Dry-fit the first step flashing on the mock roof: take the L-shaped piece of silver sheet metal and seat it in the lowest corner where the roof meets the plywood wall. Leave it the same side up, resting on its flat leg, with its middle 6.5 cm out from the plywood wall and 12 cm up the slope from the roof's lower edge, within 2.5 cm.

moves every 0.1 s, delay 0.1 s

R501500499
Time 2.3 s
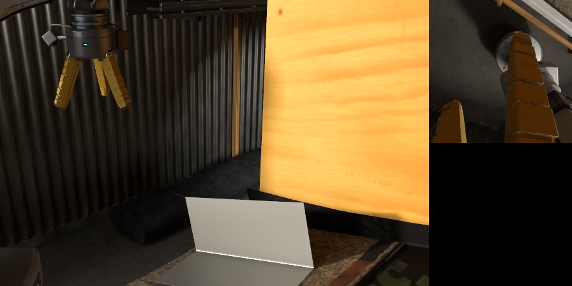C520 R443555459500600500499500400101e390520428

R501497499
R501490499e500491500
R500482498e499482500
R500479498e499478500
R500481498e499479499
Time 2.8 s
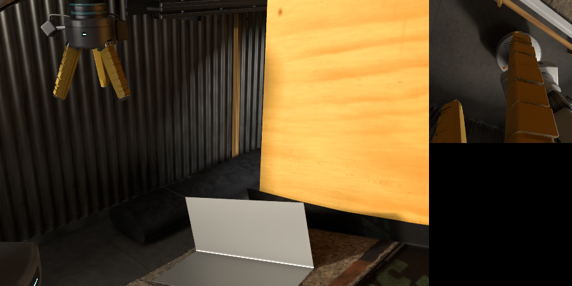C520 R443548459500600500499500400101e390514428

R501487499e499484499
hold
R501500499
hold
hold
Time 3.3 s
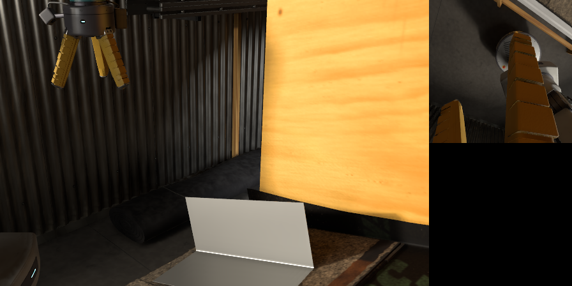C520 R443545459500600500499500400101e390509428

R510503492501502498460
R521507485502505496460
R532511478503508494460
R539514473503510492500
R543516471503510491500
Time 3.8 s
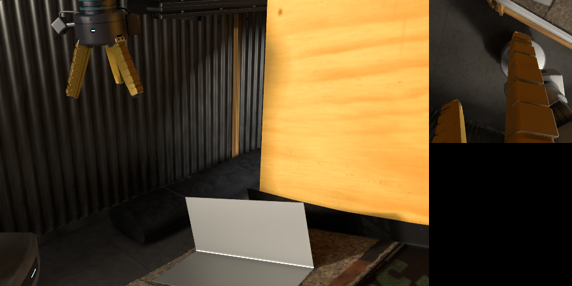C520 R455549451509600503488504401099e391510426

R544516470503510491460
R544516469502510491460
R544517468502510490466
R544517468502510490500
R544517468502510490500
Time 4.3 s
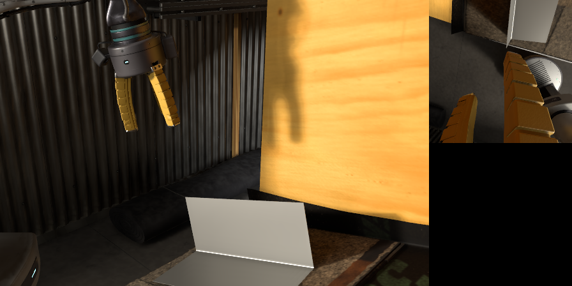C520 R479558436526597504471512405060e398511423

R544517468501510490500
R543517469501510490500
R543518469501509490500
R543519470501508490500
R540518472501508490500
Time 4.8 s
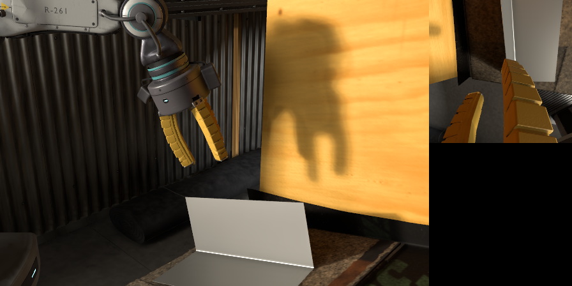C520 R502568421542591500458520411052e410515420

R535516475501507491500
R526513480501505494500
R518509486500503496500
R509504493500502497500
R502501497
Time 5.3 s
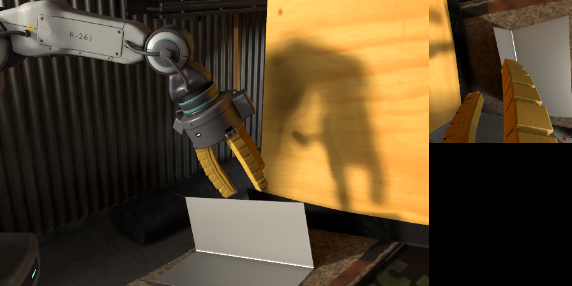C520 R514574413551586497453525415052e417519418

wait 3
R500500499
hold
R500500498
hold
hold
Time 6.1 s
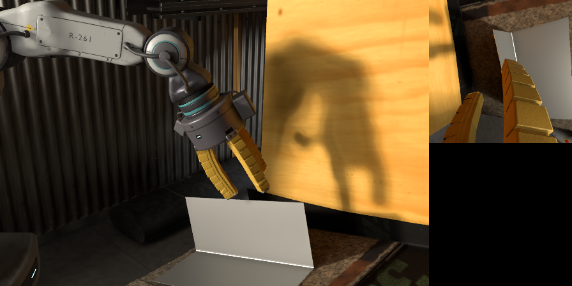C520 R514574412551586497453525416052e417518417

hold
R500510499500500500460
R499520499500500500460
R499525500500500500460
R499524500
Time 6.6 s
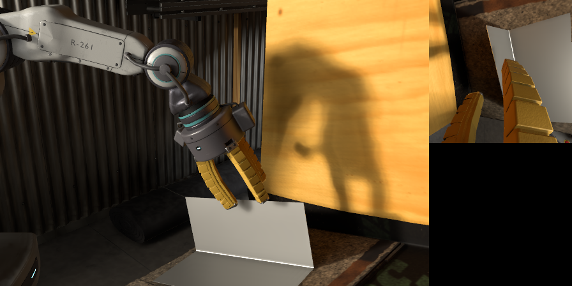C520 R514581412551586497453525416051e417519417

R499520499
R499514499500501500460
R500507499500501500463
R500502500500500500500
hold
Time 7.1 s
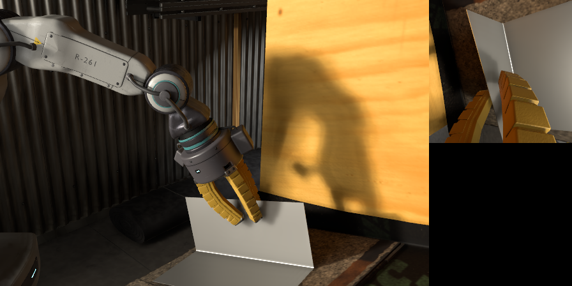C520 R514588412551586497452526416012e418519417

hold
hold
hold
hold
hold
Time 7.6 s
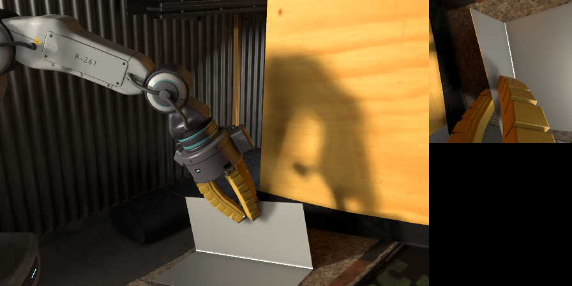C520 R514587412551586497453525416006e418519417

R501491501
R502480504501501500500
R507471514503502500500
R512470523505503500500
R516479530507505500500
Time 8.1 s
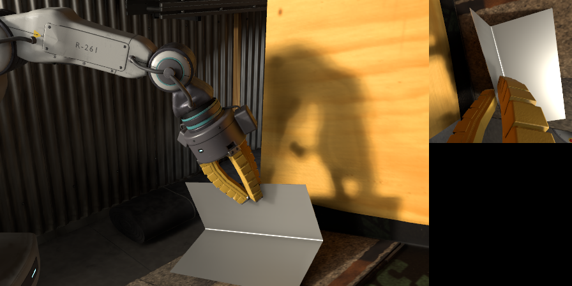C520 R517576419551586500449530419004e419520419

R517489532507506500500
R514496527506504499500
R509499519504503499500
R504499510
hold
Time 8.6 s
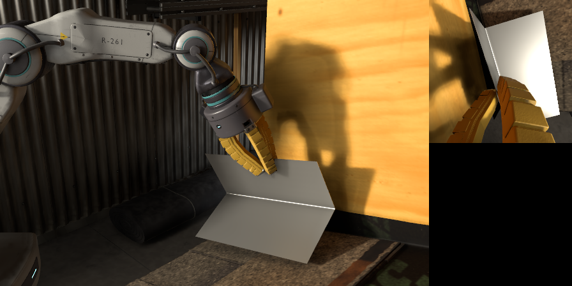C520 R523574429551586503444536425004e426524423

hold
hold
R506504504501500500500
R513509510
R519515514501500500500
